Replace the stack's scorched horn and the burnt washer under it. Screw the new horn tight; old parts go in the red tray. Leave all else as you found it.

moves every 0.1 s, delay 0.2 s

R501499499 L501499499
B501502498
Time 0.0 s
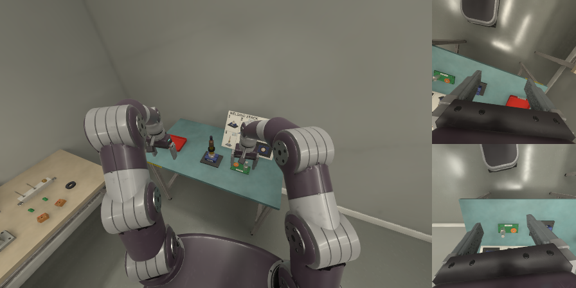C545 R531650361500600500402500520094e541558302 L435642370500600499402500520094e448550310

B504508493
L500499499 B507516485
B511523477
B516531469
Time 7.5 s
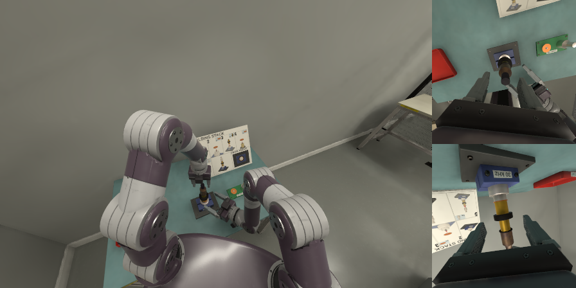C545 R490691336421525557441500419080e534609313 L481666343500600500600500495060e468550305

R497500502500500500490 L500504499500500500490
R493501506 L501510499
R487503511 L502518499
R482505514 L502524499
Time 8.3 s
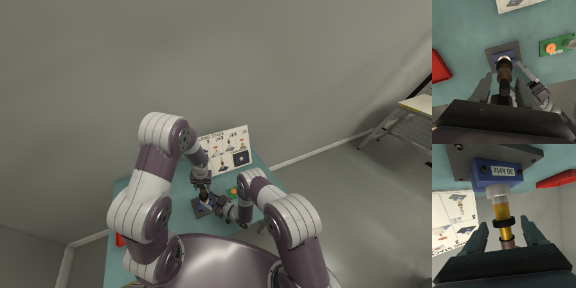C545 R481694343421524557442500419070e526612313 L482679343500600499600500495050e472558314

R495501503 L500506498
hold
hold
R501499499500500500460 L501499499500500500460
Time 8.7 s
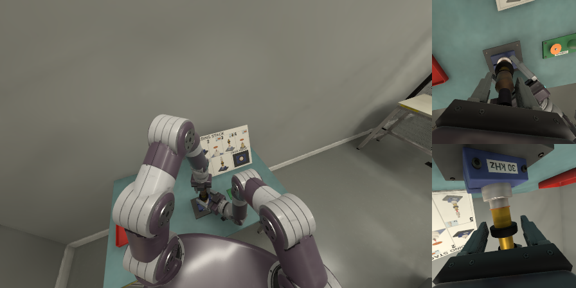C545 R478695346421525557442500419070e524612313 L482682343500600500600500495050e473560316

R501499499500500500460 L501499500500500500460
R500499499500500500460 L500499500500500500460
R500499499500500500490 L500499499500500500490
R500499499500500500490 L500499499500500500490
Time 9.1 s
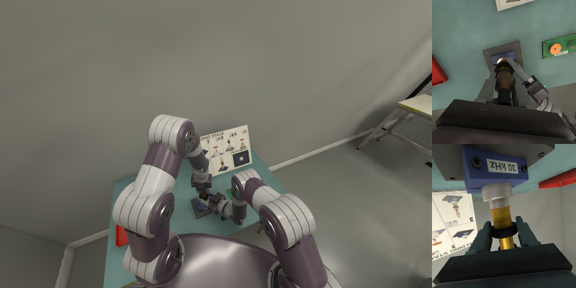C545 R478695346421525557441500419051e524612313 L482682343500600499600500495033e473560316

R500499499500500500490 L500499499500500500490
hold
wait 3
L500499500500489500500
L500499500500476500500
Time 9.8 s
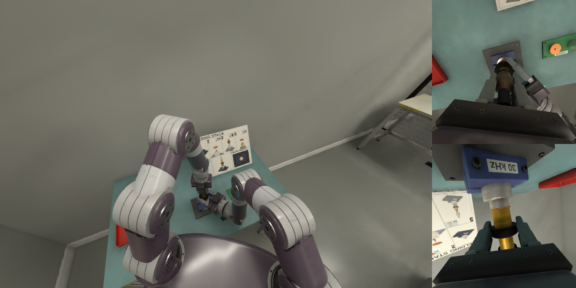C545 R478695346421525557441500419051e524612313 L482682343500600500600500495033e473560316

L500499500500461500500
L501499500500451500500
L501499500500446500500
L501498500500444500500
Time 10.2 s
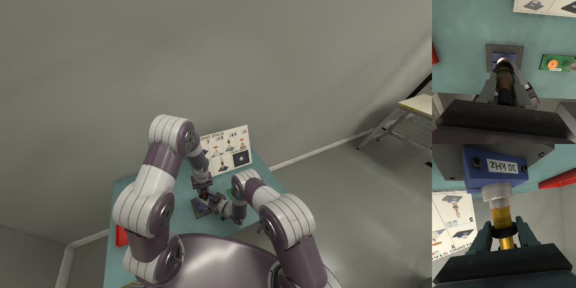C545 R478695346421525556442500419051e524612313 L482682343500600499586501551033e473560316

L501498500500444500500
L501498501500445500500
L501498501500445500500
L501498501500445500500
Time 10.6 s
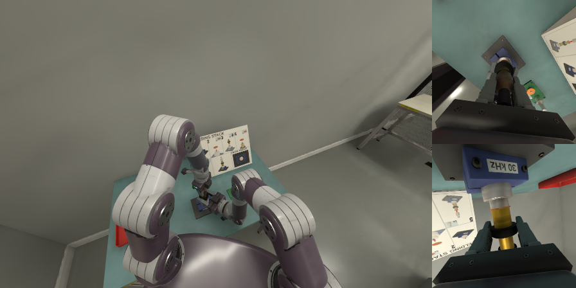C545 R478695346421525556442500419051e524612313 L482682343500600499523501597033e473560316

L500498501500445500500
L500498501500444500500
L500497501500445500500
L500497501500445500500
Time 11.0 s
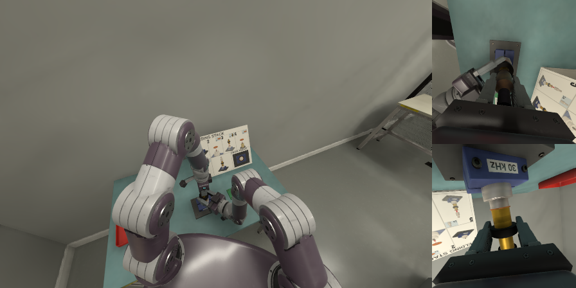C545 R478695346421525556442500419051e524612313 L482682343500600499455500589033e472560316

L500497501500445500500
L500497501500445500500
L500497501500445500500
L499497501500445500500
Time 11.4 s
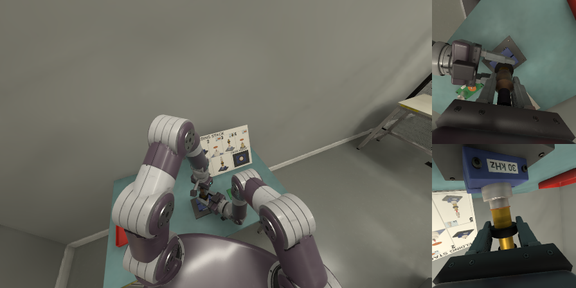C545 R478695346421525556442500419051e524612313 L482682343500600500405500531033e472560316

L499497501500445500500
L499497501500445500500
L499496501500445500500
L499496500500445500500
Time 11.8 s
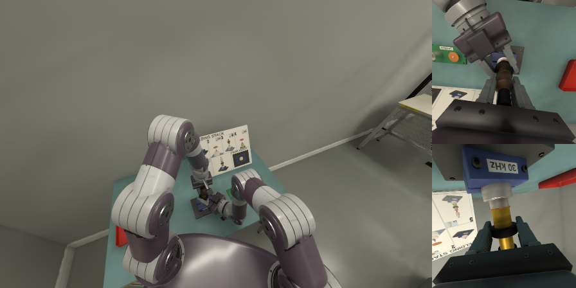C545 R478695346421525556442500419051e524612313 L481682343500600500411500454033e472560316

L499496500500445500500
L499496500500445500500
L499496500500445500500
L499496500500445500500
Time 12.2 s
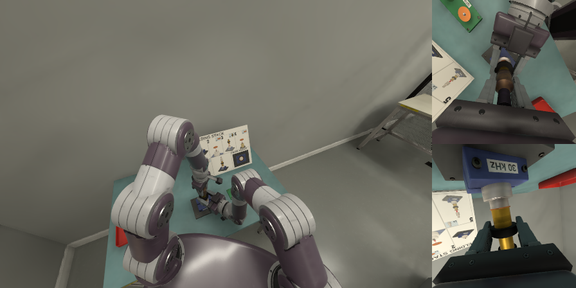C545 R478695346421525556442500419051e524612313 L481682343500600500471499404033e472560316

L499496500500445500500e499497501
L500495499500445500500
L500495499500445500500
L500495499500448500500
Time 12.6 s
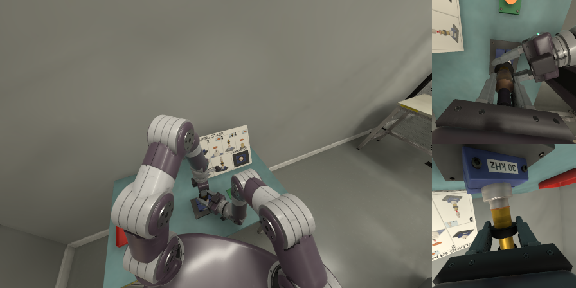C545 R478696346421525557442500419051e524613313 L481683343500600500547500412033e472561316

L500495500500467500500
L500495500500487500500
hold
hold
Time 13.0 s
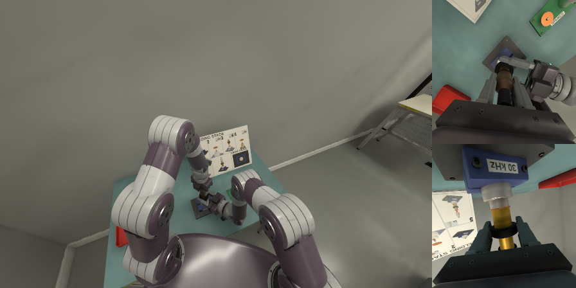C545 R478696346421525557442500419051e524613313 L481683343500600500584500446033e472561316

L500495500500501500512
hold
hold
L499499498500500500500
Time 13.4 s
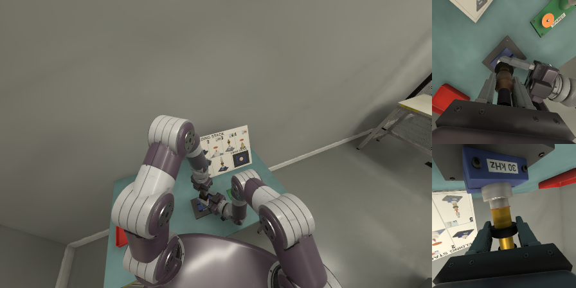C545 R478696346421525557442500419051e524613313 L481682343500600500584500445045e472560315

L500500498500504500500
L500500498500523500500
L500500499500544500500
L500500499500555500500
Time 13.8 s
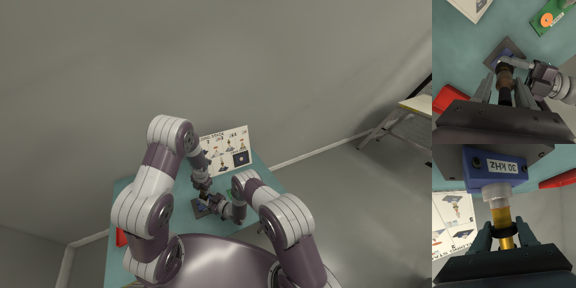C545 R478696346421525557442500419051e524613313 L481682343500600500570500429045e472560315

L501499499500557500500
L501499499500557500500
L500499499500557500500
L500500499500557500500
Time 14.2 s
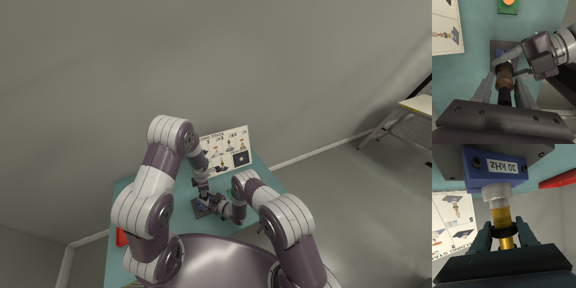C545 R478696346421525557442500419051e524613313 L481682343500600500495500400045e472560315

L500500499500557500500
L500500499500558500500
L500499499501558500500
L501499499501558500500
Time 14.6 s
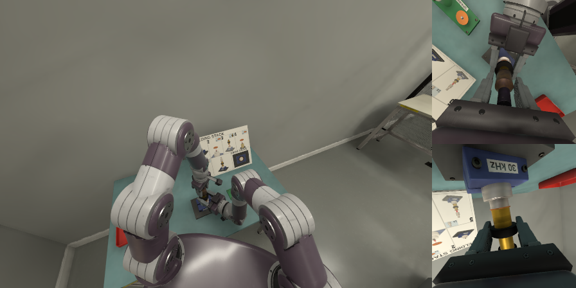C545 R478696346421525557442500419051e524613313 L481682343500600499430499429045e472560316

L501499499500558500500
L500499499500557500500
L500499499500557500500
L500500499500558501500
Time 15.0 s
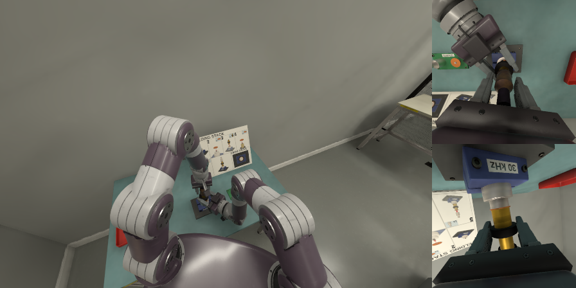C545 R478696346421525557442500419051e524613313 L481682343500600500401500514045e472560315

L501500500500558501500
L501499499500557500500
L500499499500557500500
L500499499501558500500
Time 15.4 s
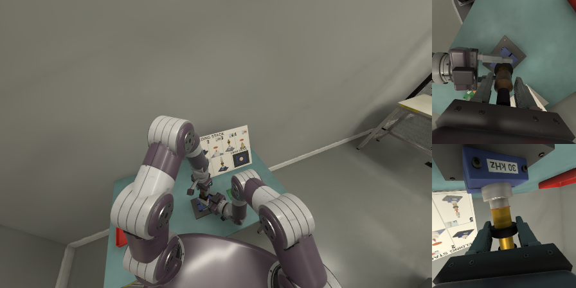C545 R478696346421525557442500419051e524613313 L482682343500600499443501582045e472561316

L500500499501558500500
L500500499500558500500
L500500499500558500500
L500499499501557500500
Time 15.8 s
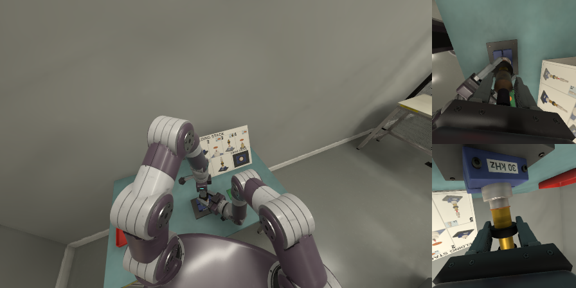C545 R478696346421525557442500419051e524613313 L482683343500600500513500599045e472561316

L500499499501557500500
L501499499500558500500
L501499499500553500500
L500499499501535500500
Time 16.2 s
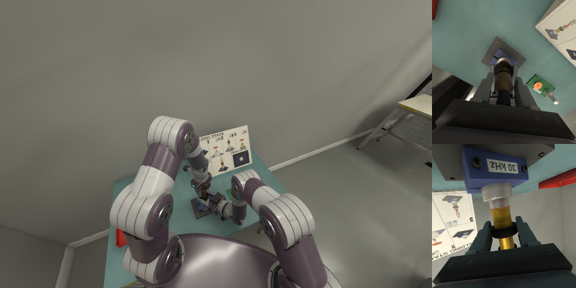C545 R478696346421525557442500419051e524613313 L482683343500600499587500549045e472561316

hold
L500499499500502500500
L501499499500500500460
L500500499500500500460
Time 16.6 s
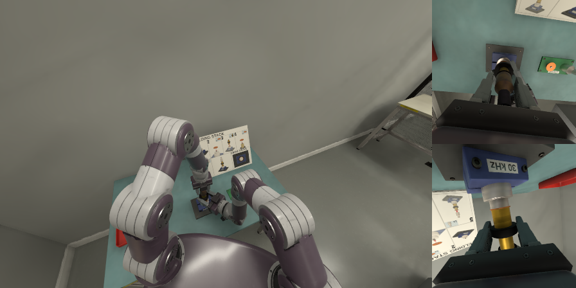C545 R478696346421525557442500419051e524613313 L482683343500600500596500529045e472561315

L500500499500500500467
hold
L500500499500496500500
L500499499500476500500
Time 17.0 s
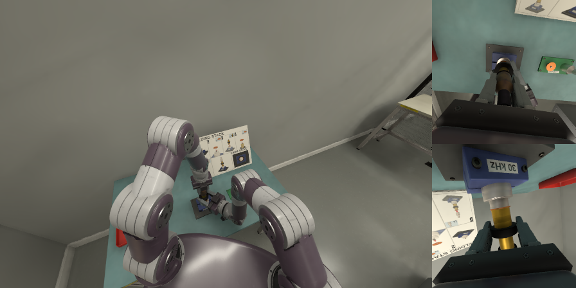C545 R478696346421525557442500419051e524613313 L481683343500600500596500529033e472561316

L500499499500455500500
L500499499500445500500
L501499499500442500500
L501499499500442500500
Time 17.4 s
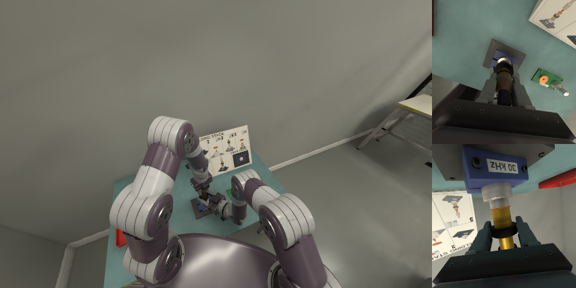C545 R478696346421525557442500419051e524613313 L481683343500600500568500573033e472561315

L501498500500442500500
L501498500500443500500
L501498500500442500500
L501498500500442500500
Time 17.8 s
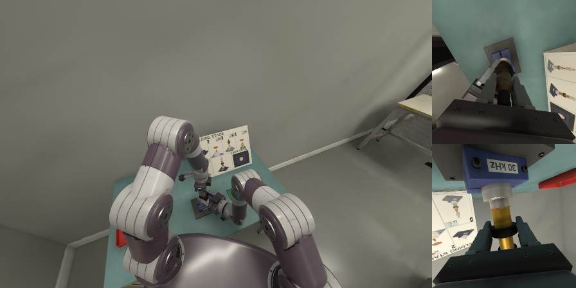C545 R478696346421525557442500419051e524613313 L481683343500600500481500598033e472561315

L501498501500442499500
L501498501500442499500
L501497501500442499500
L501497501500442499500
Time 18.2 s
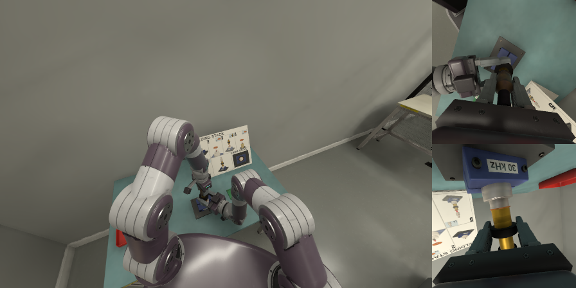C545 R478696346421525557442500419051e524613313 L481683343499600500414499552033e472561315

L501497502500443499500
L500497502500442499500
L500497502500442499500
L500497502501443499500
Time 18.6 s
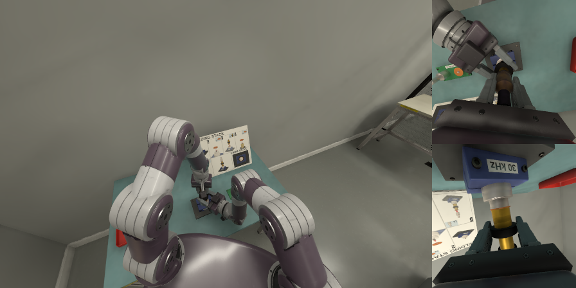C545 R478696346421525557442500419051e524613313 L481682343499600499404499471033e472561315

L499496502501442499500
L499496502501442499500
L499496501501442500500
L499496501501443500500
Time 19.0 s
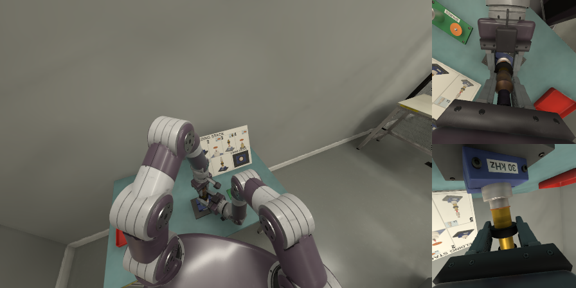C545 R478696346421525557442500419051e523613313 L482682343500600499457499410033e472561315

L499496501501442500500
L499496501501442500500
L498495500501446500500
L498495500501465500500
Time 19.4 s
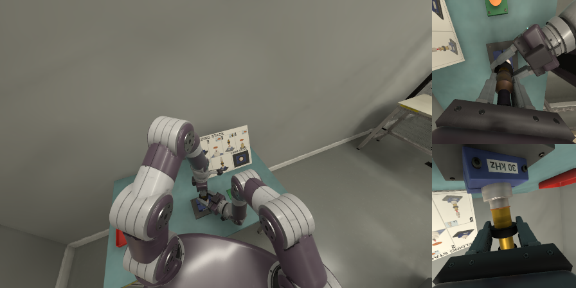C545 R478696346421525557442500419051e524613313 L482682343500600499528499404033e472561315

hold
hold
hold
L499495500501500500512
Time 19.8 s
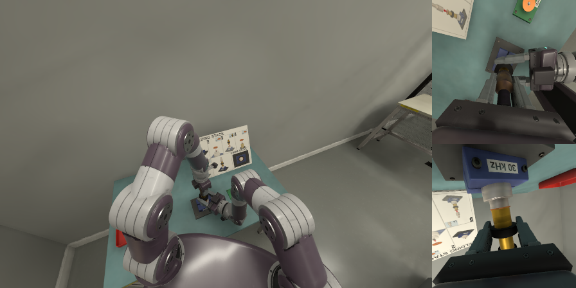C545 R478696345421525557442500419051e523613313 L482682343500600499556499417033e472561315

hold
L499496499
hold
L500500499500513500500
L500500499500535500500
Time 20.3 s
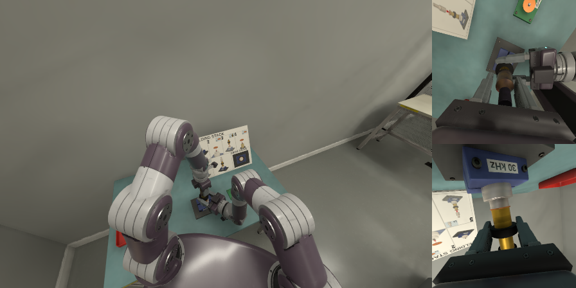C545 R478696346421525557442500419051e524613313 L482681343500600500556500417045e472560315

L500500499500551501500
L500499499500557501500
L501499499500557500500
L500500499500557500500
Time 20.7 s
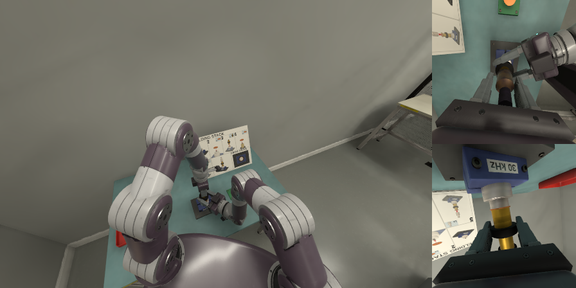C545 R478696346421525557442500419051e524613313 L482682343500600500507500400045e472560315

L500500499500558500500
L500499499500557500500
L500499499500557500500
L500500499500558500500
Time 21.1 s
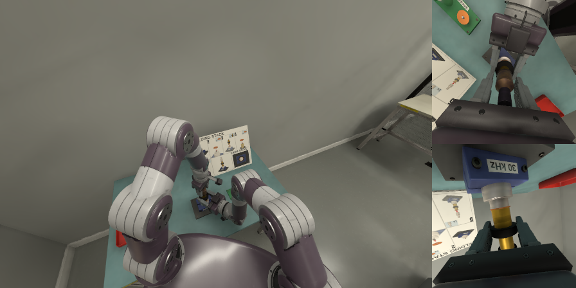C545 R478696346421525557442500419051e524613313 L482682343500600500431500428045e472560315

L501500499500557500500
L501499499500557500500
L500499499501557500500
L500500499501558500500
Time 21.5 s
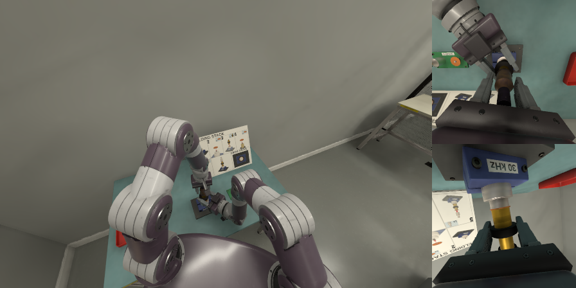C545 R478696346421525557442500419051e524613313 L482682343500600499401500512045e472561315

L500500498500557501500
L500499498500558501500
L500499499500557500500
L500500499500557500500
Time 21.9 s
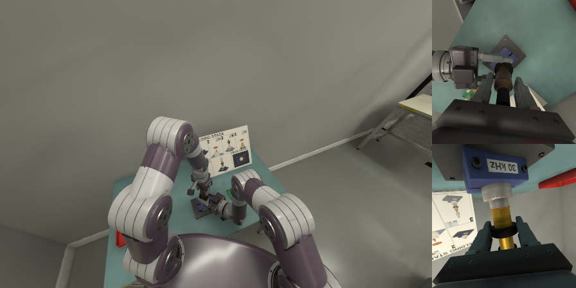C545 R478696346421525557442500419051e524613313 L482682343500600500434500575045e472561315

L500500499501557500500
L501499499501558500500
L500499499500557500500
L500499499500557500500
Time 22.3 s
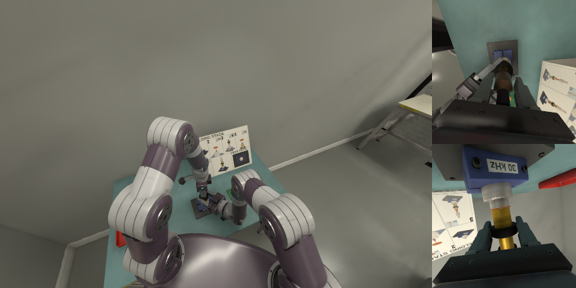C545 R478696346421525557442500419051e524613313 L481682343500600500511500599045e472561315

L500500499501557500500
L501500499501557500500
L501499499501545500500
L500499499500523500500
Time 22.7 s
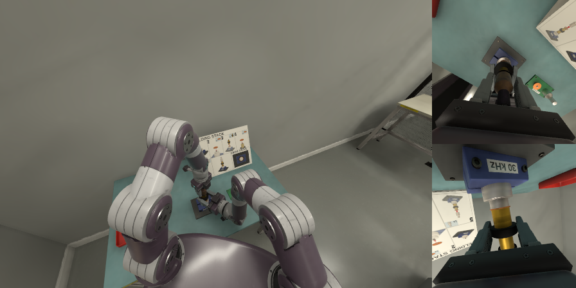C545 R478696346421525557442500419051e524613313 L482683343500600500581500559045e472561315

hold
hold
L500499499500499500460
L500499499500500500460
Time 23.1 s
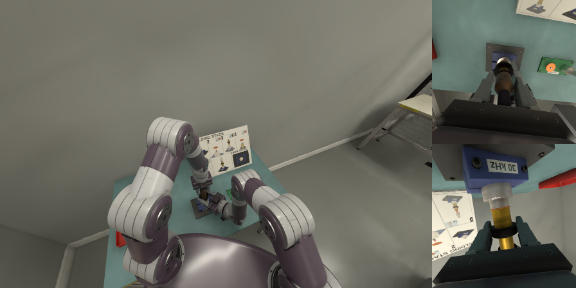C545 R478696346421525557442500419051e524613313 L482683343500600499595500531045e472561315

L500499499501500500467
hold
L500499499500487500500
L500499499500465500500
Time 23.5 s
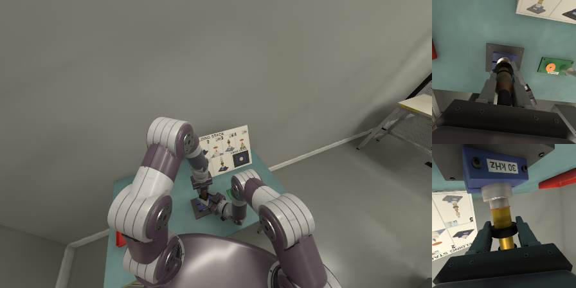C545 R478696346421525557442500419051e524613313 L481683343500600500595500532033e472561315

L500498499500449500500
L501498499500444500500
L501498499500442500500
L501498499500442500500
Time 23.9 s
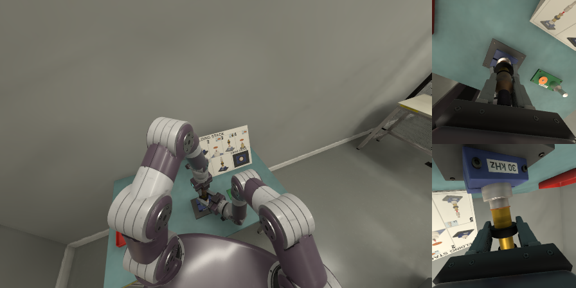C545 R478696346421525557442500419051e524613313 L481683343500600500558500581033e472561315

L501498500500442500500
L501498500500442500500
L501497500500442500500
L501497501500442499500
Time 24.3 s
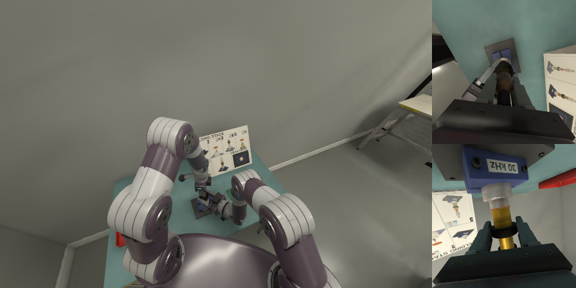C545 R478696346421525557442500419051e524613313 L481683343500600500489500599033e472561315

L501497501500442499500
L501497501500442499500
L501497501500443499500
L501496501500442499500
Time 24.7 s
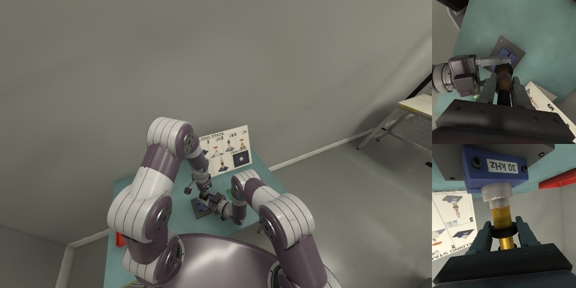C545 R478696346421525557442500419051e524613313 L481682343499600500419500559033e472561315

L500496502500442499500
L500496502500442499500
L500496502500442499500
L500496502501443499500
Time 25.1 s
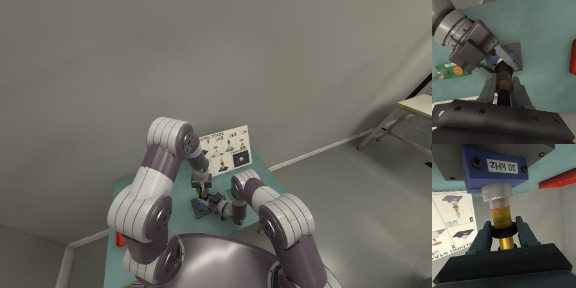C545 R478696346421525557442500419051e523613313 L481682343499600499405499469033e472561315

L499496501501442500500
L499495501501441500500
L499495501501442500500
L499495501501442500500
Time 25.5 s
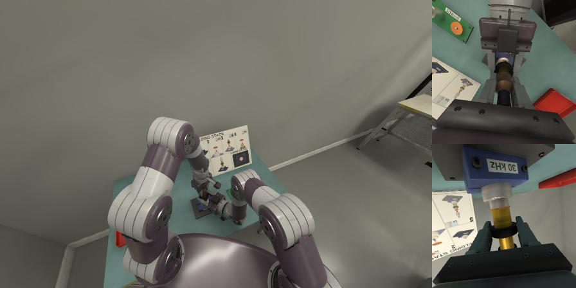C545 R478696346421525557442500419051e523613313 L482682343500600499459499409033e472561315

L499495501501442500500
L499495500501442500500
L499495500500455500500
L499495500500477500500
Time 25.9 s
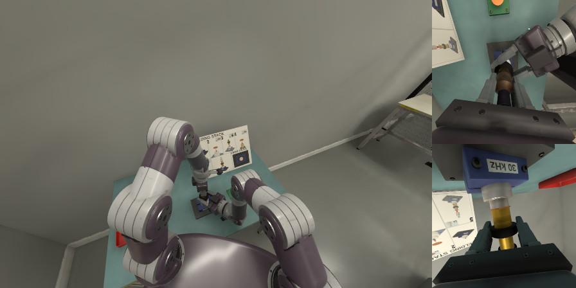C545 R478696346421525557442500419051e524613313 L482682343500600499530499405033e472561314

hold
hold
L499495500501501500512
hold
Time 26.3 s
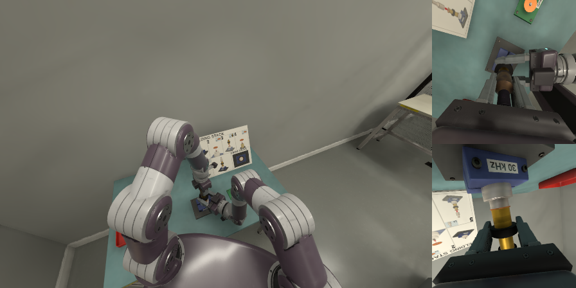C545 R478696345421525557442500419051e524613313 L482682343500600499558500418033e472561314

L499495499500500500500
hold
L500500499500504500500
L500500499500524500500
